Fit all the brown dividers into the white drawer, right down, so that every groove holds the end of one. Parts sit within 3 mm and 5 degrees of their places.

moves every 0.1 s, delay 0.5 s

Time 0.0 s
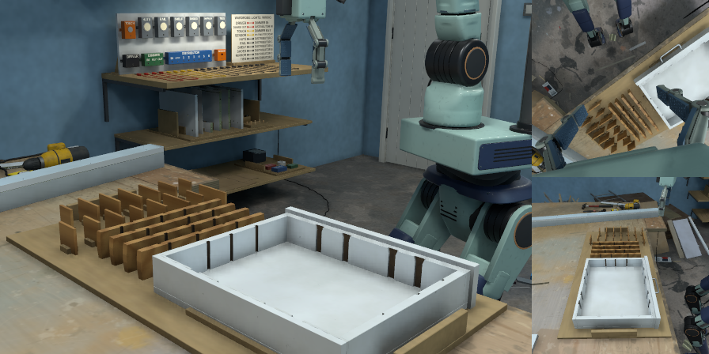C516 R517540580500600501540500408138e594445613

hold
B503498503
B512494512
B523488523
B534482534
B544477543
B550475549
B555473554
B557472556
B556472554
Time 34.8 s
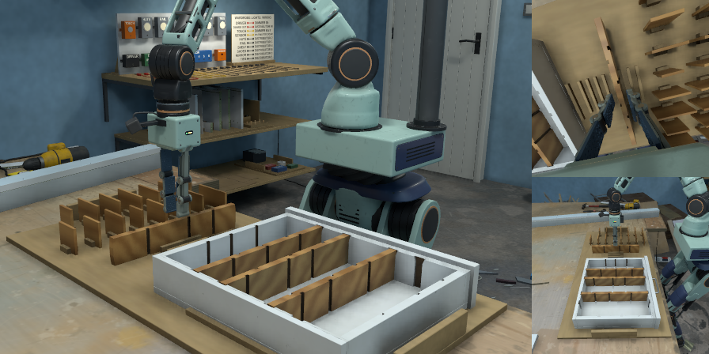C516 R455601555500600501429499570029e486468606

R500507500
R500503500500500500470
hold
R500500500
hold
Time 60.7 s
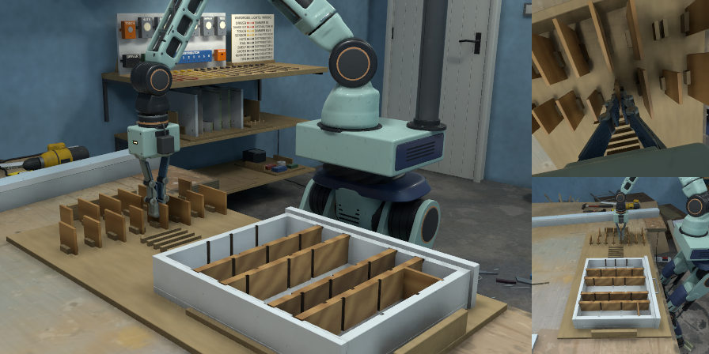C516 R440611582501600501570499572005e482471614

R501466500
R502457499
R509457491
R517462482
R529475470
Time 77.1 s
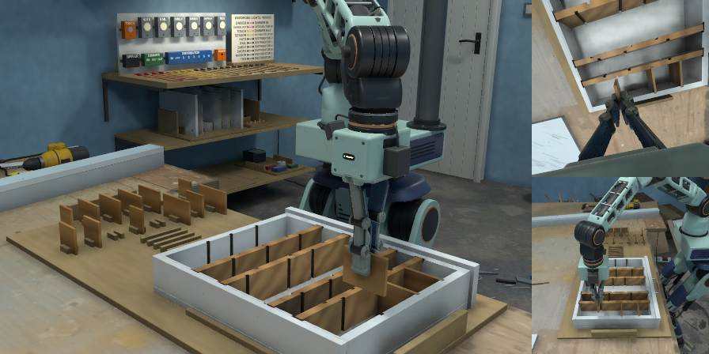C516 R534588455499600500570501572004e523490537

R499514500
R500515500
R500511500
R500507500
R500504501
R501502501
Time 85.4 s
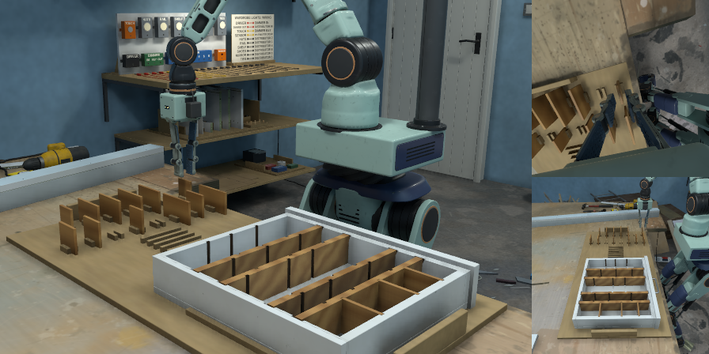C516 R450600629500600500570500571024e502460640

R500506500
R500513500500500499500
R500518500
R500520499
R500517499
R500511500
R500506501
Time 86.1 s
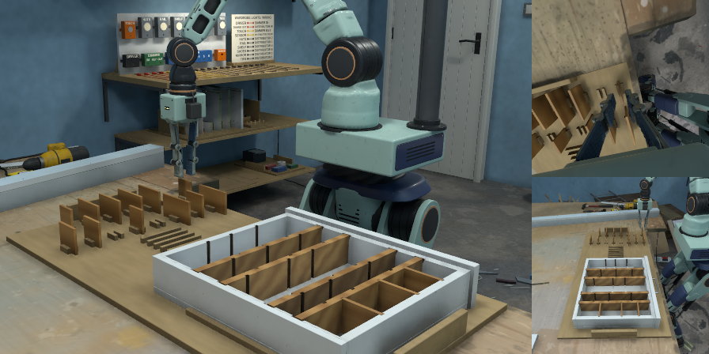C516 R450602629500600500570500571024e500462640

R500503500500500500476
hold
hold
hold
hold
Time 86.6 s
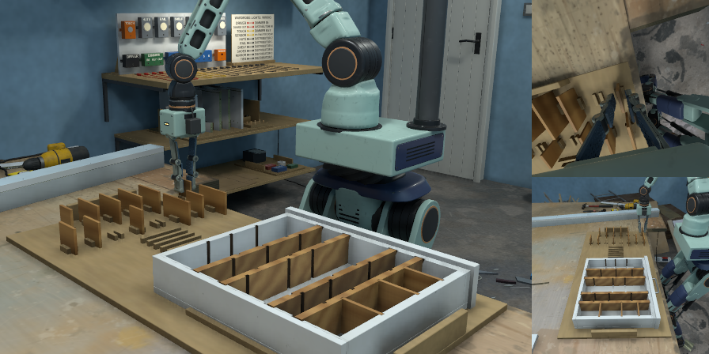C516 R450610629501600500570499571024e494466640

hold
R500499500
R500491500
R501480500
R501466501
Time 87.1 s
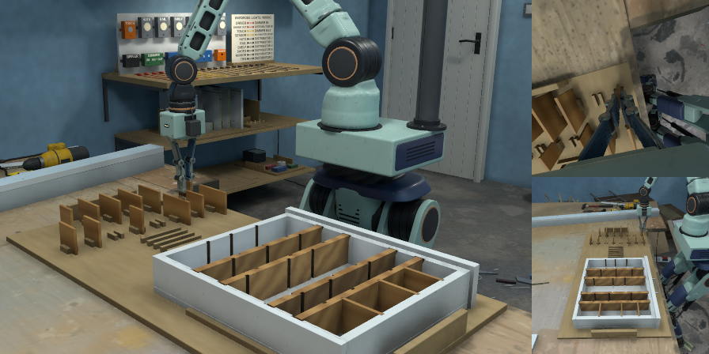C516 R450611628501600500570499571005e494466640

R501458498500500500500
R506457490
R513461480
R522474468
R530487457
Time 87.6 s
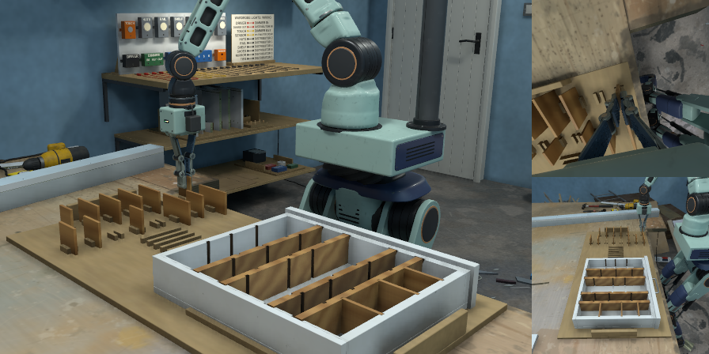C516 R450605628501600500570499571004e500461640

R535495449
R537498446
R537500445
R537501445
R537501445
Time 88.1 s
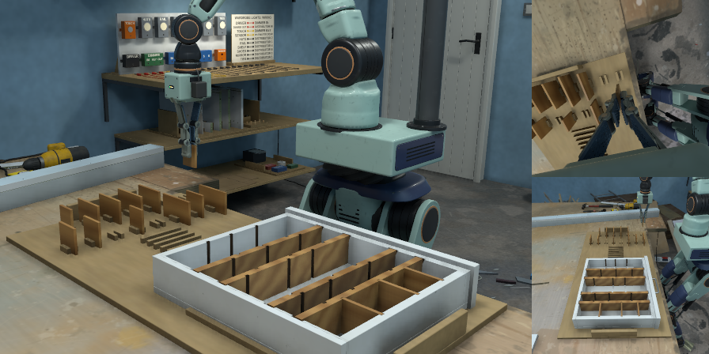C516 R457586618500600501570499571004e516450629

R537500445
R537500444
R537501445
R537501444
R537500444e486504485
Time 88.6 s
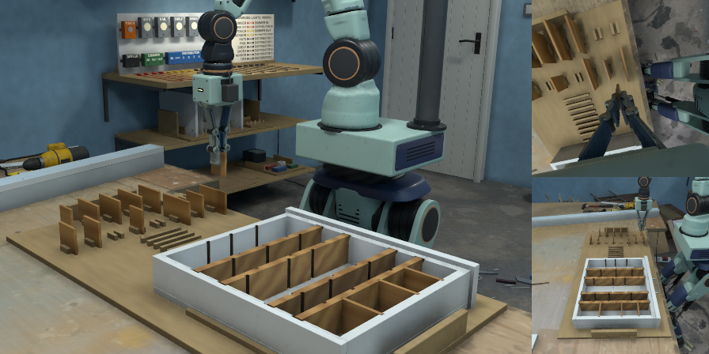C516 R477585589500600502570499571004e525446614

R537500444e482506482
R537501445e482508476
R538501443e482510470
R537500445e485512466
R537500445e488514463
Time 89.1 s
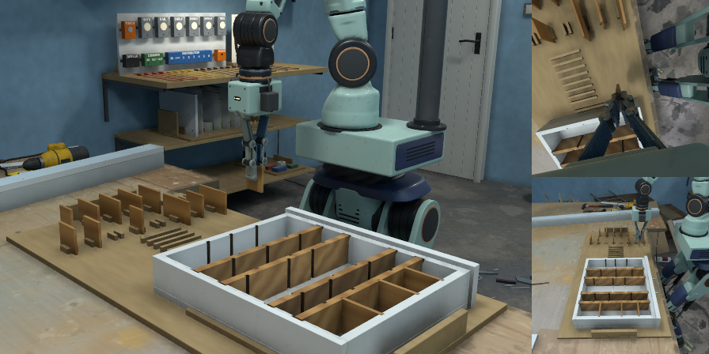C516 R498585560499600502570499571004e524446605

R537500446e491515461
R537500446
R537500445
R536501447
R533500451
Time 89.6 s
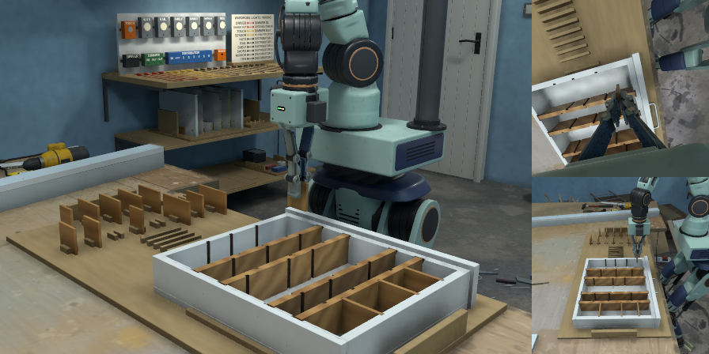C516 R516585533500600502570499571004e518451592

R526501461
R519503472
R511505484
R505506493
R501504498
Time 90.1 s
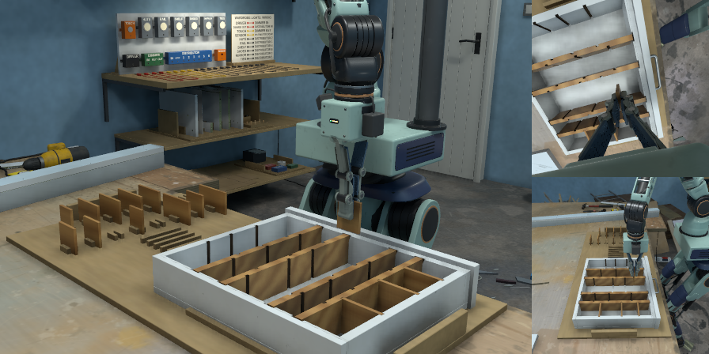C516 R538585501500600502570499571004e517463564

R500502499
hold
hold
hold
hold
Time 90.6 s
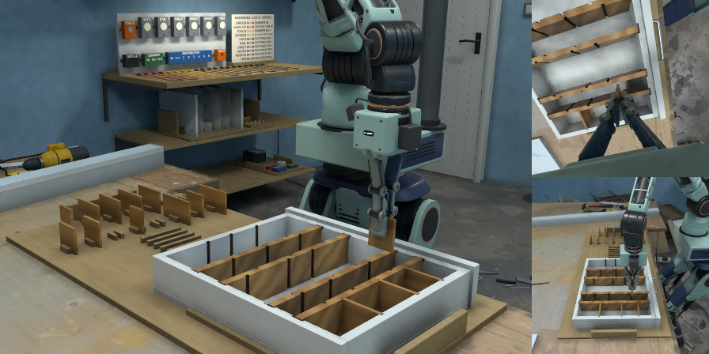C516 R546587490500600501570500571004e519468557

hold
R500508501500500501500
R500515501
R500516500
R500511500
R500507500
R500504500
R500502500
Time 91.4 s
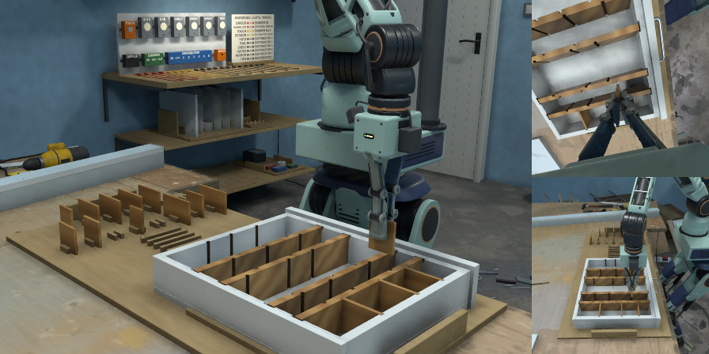C516 R545590490499600500570500571004e519469555

R501501501
R500501500
R499501499
hold
R500500501
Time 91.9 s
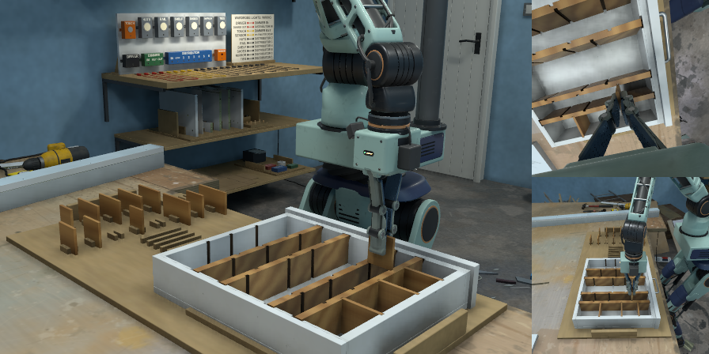C516 R545595490499600500570501571004e519470554

R500500501
R499501500
hold
R500501500
R501501500
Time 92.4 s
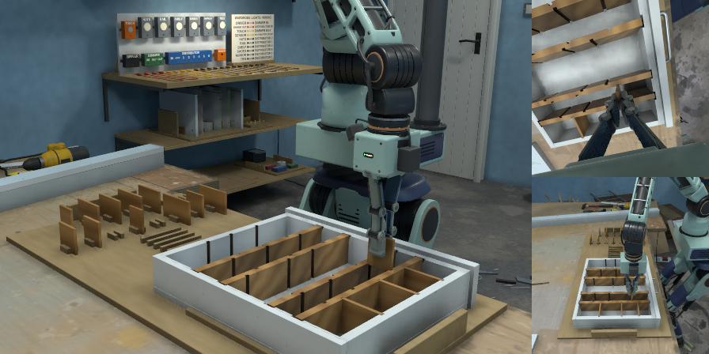C516 R545595490499600500570500571004e519471553

hold
R500500500
hold
R500500500
R500505500
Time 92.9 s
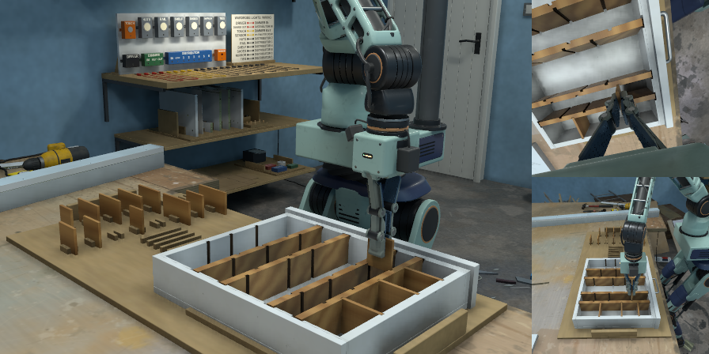C516 R545595490499600500570501571004e519471553

R500510500
R500516500
R500519500e497511491
R500519500
R500518500
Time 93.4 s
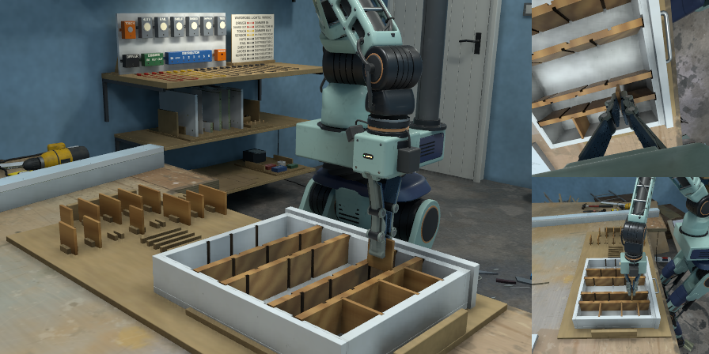C516 R545595490499600500570501571004e519471553

R500513500
R500509500
R500505500
R500504500
hold
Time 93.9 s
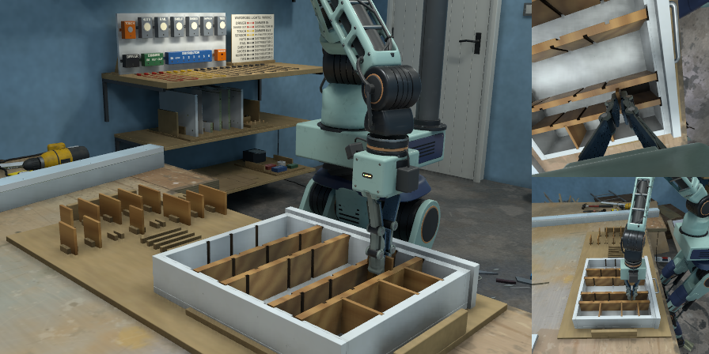C516 R545605490499600501570500571004e518476549

hold
R500501499500500500500
hold
hold
hold
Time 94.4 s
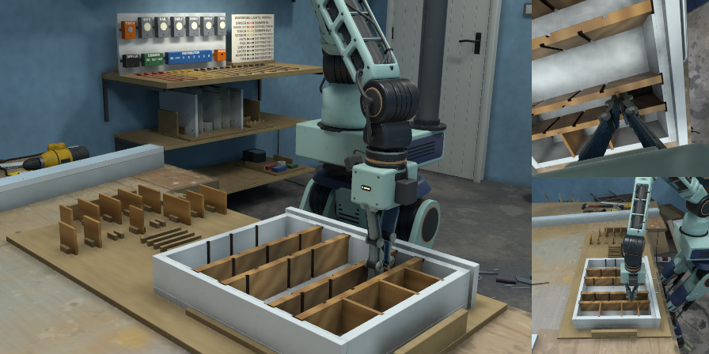C516 R545608490499600500570501571004e518477548

R500500500
hold
hold
hold
R500500500500500500518
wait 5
R500498500
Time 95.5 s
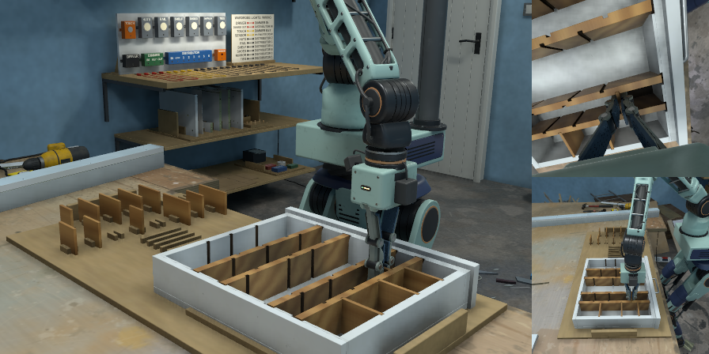C516 R545608490499600500570501571012e518477548

R500491500
R500483501
R497474503
R490469508
R477476517
R463488526501500500500
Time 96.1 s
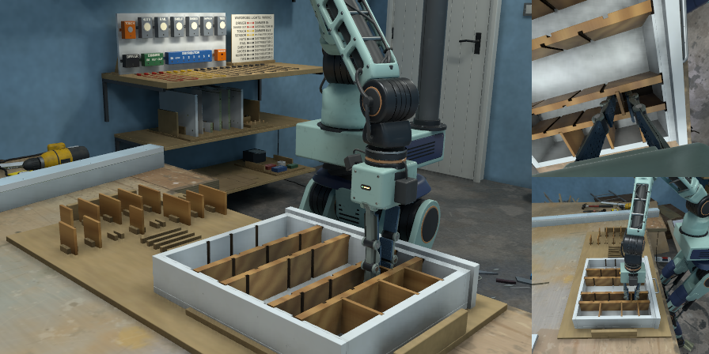C516 R545607490499600500570501571024e518477548

R453496533501500500500
R448499538
R445500540
R446500539
R444500540
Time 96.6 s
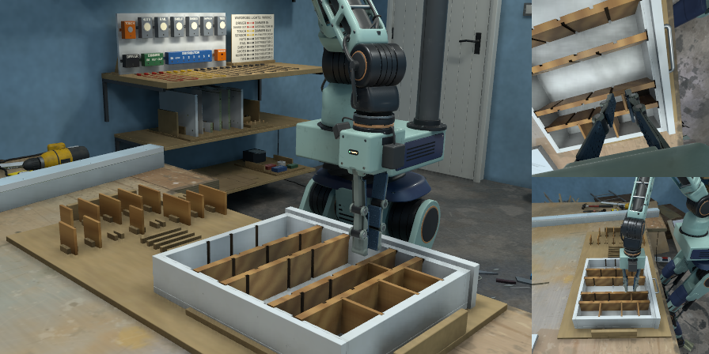C516 R536594497499600500570501571024e515467560

R446500539e482496534
R444500540
R446501540
R446500539
R445500540
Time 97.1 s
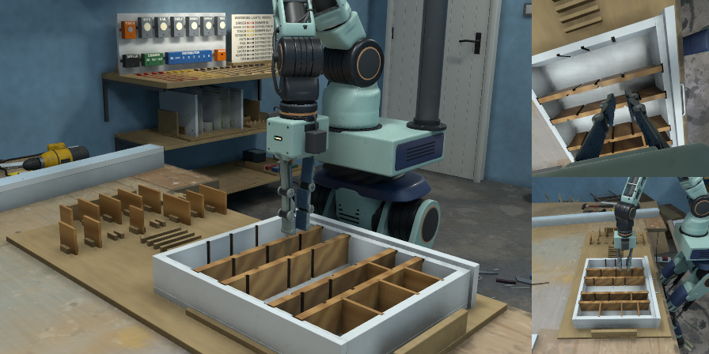C516 R507594518500600500570500571024e505461579

R445500539
R445500540
R445500540
R445500540
R447501539e483513526
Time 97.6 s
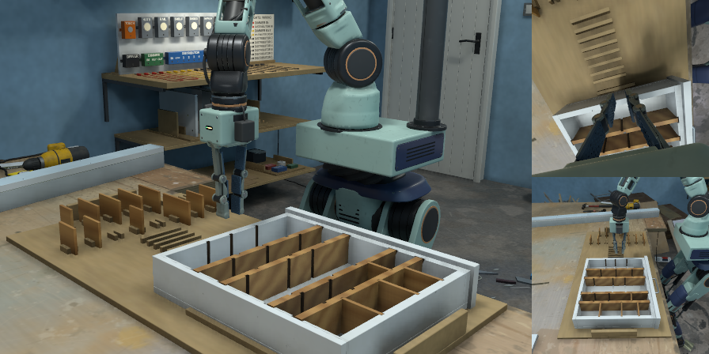C516 R477594540500600500570500571024e497460597

R449503537
R456507532
R466511525
R478512515
R488511508
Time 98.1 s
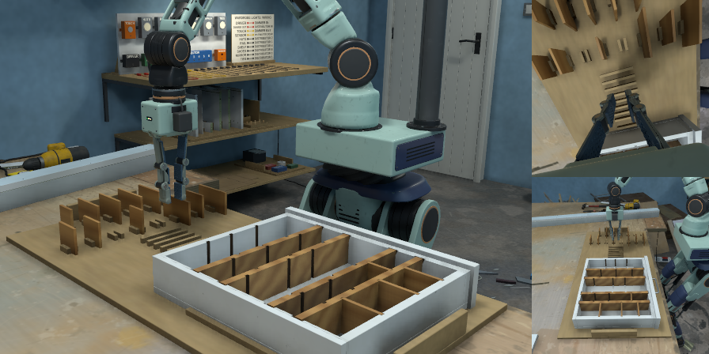C516 R447594561500600500570499571024e488466612

R496507502
R500504500
hold
hold
hold
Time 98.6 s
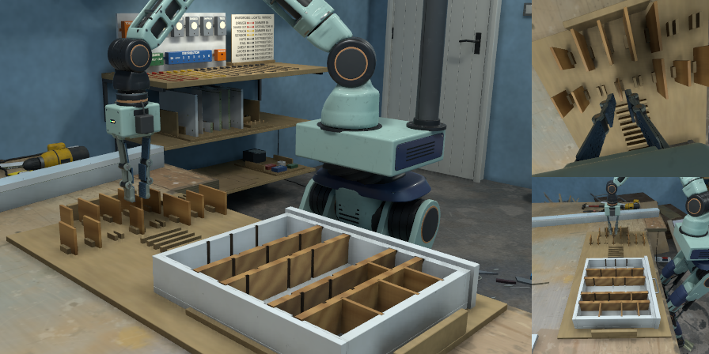C516 R431599573500600501570499571024e480473618

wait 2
R500506500500499500500
R500513500
R500518500500500499500
R500519499
R500517499
